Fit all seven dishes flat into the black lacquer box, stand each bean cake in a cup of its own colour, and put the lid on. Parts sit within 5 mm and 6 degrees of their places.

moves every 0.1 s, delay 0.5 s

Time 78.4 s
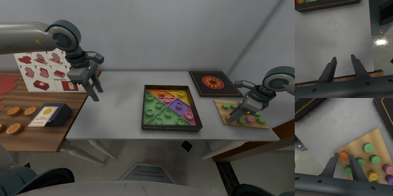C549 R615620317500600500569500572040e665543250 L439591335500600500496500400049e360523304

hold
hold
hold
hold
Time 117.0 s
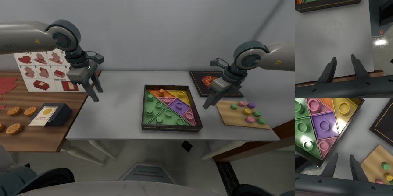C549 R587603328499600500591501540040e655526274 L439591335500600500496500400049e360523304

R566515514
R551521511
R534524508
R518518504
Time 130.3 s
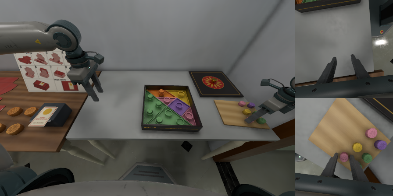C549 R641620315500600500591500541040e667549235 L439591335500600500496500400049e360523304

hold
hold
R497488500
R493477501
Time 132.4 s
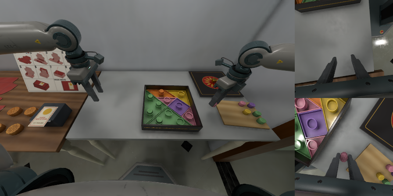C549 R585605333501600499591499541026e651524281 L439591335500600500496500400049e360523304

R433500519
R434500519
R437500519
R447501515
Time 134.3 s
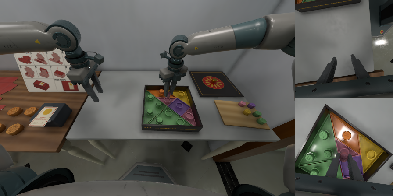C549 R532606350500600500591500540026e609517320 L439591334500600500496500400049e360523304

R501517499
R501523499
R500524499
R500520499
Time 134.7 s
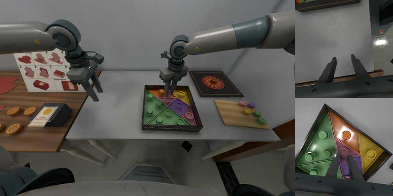C549 R533606350500600500591500541026e609516319 L439591334500600500496500400049e360523304

R500516499
R501510499
hold
hold
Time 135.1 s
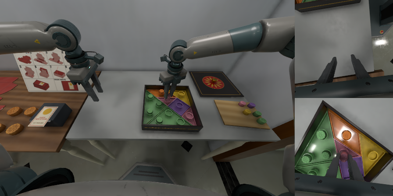C549 R533611350500600500591500541026e609518320 L439591334500600500496500400049e360523304

hold
hold
R500499499501500500513
hold
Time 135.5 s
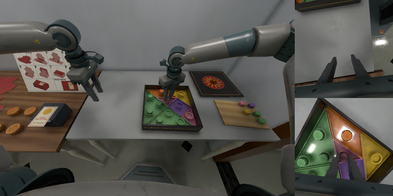C549 R533616350500600500591500541026e608522322 L439591334500600500496500400049e360523304

hold
hold
R502493499
R505482498
R515471496
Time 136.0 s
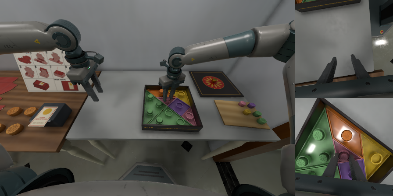C549 R533617350500600500591500540039e608522322 L439591334500600500496500400049e360523304

R530464493
R546467491e540485470
R559475488e549492464
R566486487499500500500e553500460
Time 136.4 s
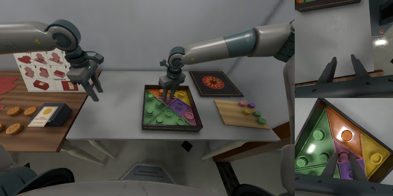C549 R533615350500600501591500541039e609521321 L439591334500600500496500400049e360523304

R570493486e554507457
R571497486e552511455
R571498485e550512453
R571499485e546514452
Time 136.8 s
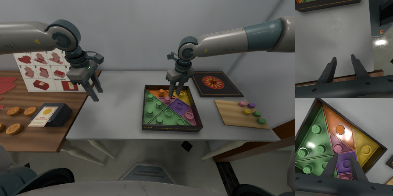C549 R543605348500600501591500541039e616517315 L439591334500600500496500400049e360523304

R571500485e543517451
R570500486e540517449
R571500485e536518449
R571500485e532520450
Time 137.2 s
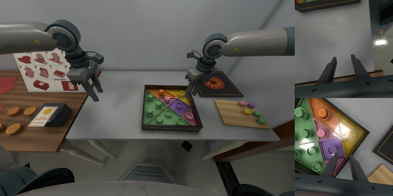C549 R565603344499600500591500541039e633518301 L439591334500600500496500400049e360523304

R571499486e529520450
R570499486e525520452
R570499486e521520454
R570501485e518520456
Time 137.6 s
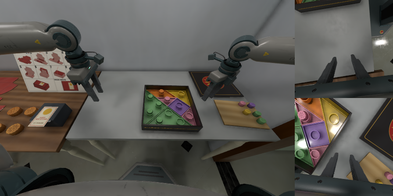C549 R587603340499600500591501541039e648523285 L439591335500600500496500400049e360523304

R570502485e515521459
R569507486e512520464
R567513486
R556519489
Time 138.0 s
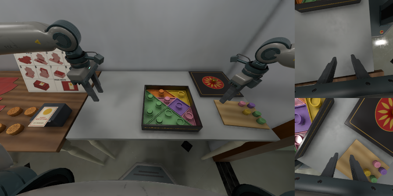C549 R613603335499600500591501541039e660531263 L439592335500600500496500400049e360523304

R540523491
R523521495
R510513497
hold
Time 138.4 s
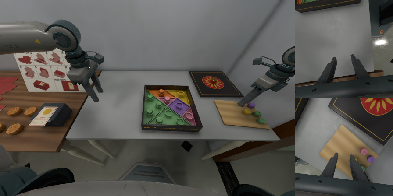C549 R633605331499600500591501541039e664536253 L439591335500600500496500400049e360523304

hold
hold
hold
hold
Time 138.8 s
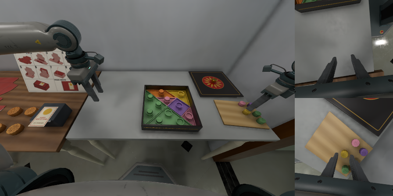C549 R646612328499600500591501541039e666542246 L439592335500600500496500400049e360523304

hold
R498499499
hold
R498498500
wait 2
R499499499
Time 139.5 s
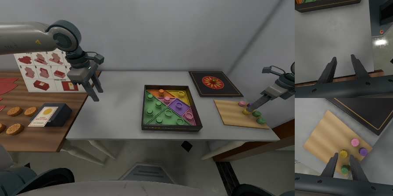C549 R646613328500600500591500541039e666542245 L439592335500600500496500400049e360523304

hold
R499504499
R499512499
R499519499
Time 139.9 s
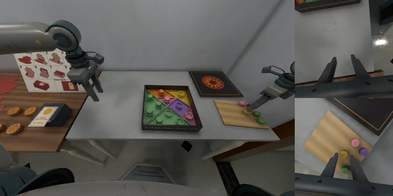C549 R646613328500600500591500541039e666542246 L439592335500600500496500400049e360523304

R499522499
R500519499
hold
hold
hold
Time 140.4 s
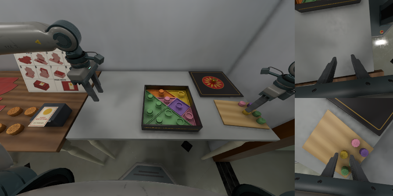C549 R646615328500600500591500541039e666543246 L439592335500600500496500400049e360523304

R499499499500500500487
hold
hold
hold
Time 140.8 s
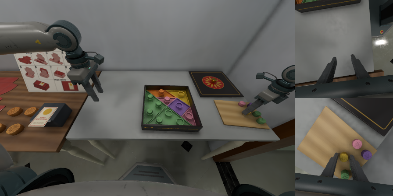C549 R646621328500600500591500541039e666544246 L439592335500600500496500400049e360523304

hold
hold
R497488500
R493476502
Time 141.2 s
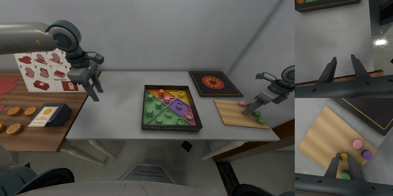C549 R646621328500600500591500541027e666544246 L439592335500600500496500400049e360523304

R480465507e497485511
R466461512
R451465517
R442473522
R436483524500500500500
R434490525e480474550
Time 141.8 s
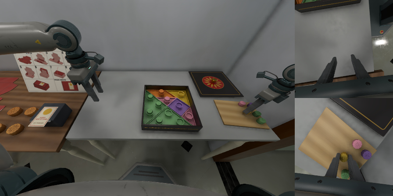C549 R644617329500600500591500540027e666543247 L439591335500600500496500400049e360523304

R433495525
R433497524
R432498524
R432499525
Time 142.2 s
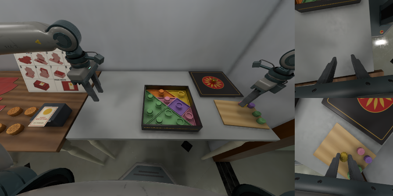C549 R630607335500600500591500541027e662535259 L439591335500600500496500400049e360523304

R432499525e464485554
R433499525e460484553
R433499525
R433499525
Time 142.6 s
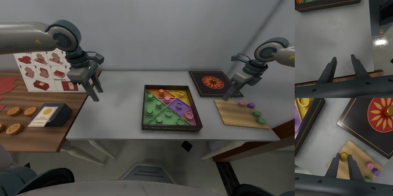C549 R611605342501600500591500540027e657529271 L439591335500600500496500400049e360523304

R434500525
R437500524
R446501519e458495536
R459502514
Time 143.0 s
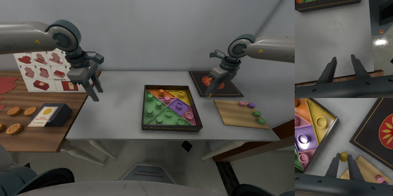C549 R587605352501600500591500540027e642522293 L439591335500600500496500400049e360523304

R475502508
hold
R496500501
hold
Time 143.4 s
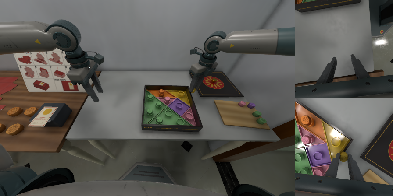C549 R569605359501600500591500540027e631521305 L439591334500600500496500400049e360523304

hold
hold
hold
R501499499
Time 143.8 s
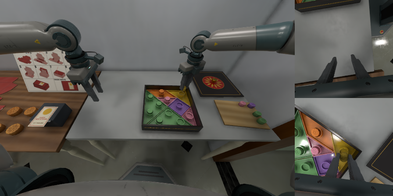C549 R558606363500600500591500540027e623520312 L439591334500600500496500400049e360523304

R502499499
hold
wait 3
R500508498
R501517498
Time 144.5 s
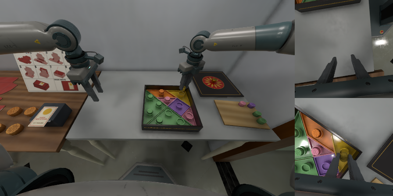C549 R558606363500600500591500540027e623520311 L439591334500600500496500400049e360523304

R501524498
R501524499
R500521499
R500517499
R500510499
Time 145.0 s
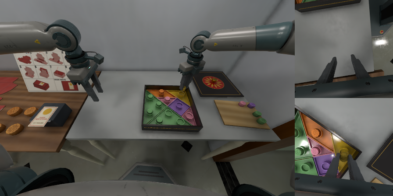C549 R558606363500600500591500540027e623520311 L439591334500600500496500400049e360523304

hold
hold
hold
hold
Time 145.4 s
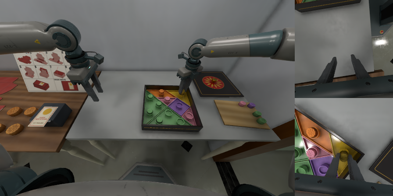C549 R558614363500600500591500540027e623524313 L439591334500600500496500400049e360523304

R500499499500500500513
hold
hold
hold
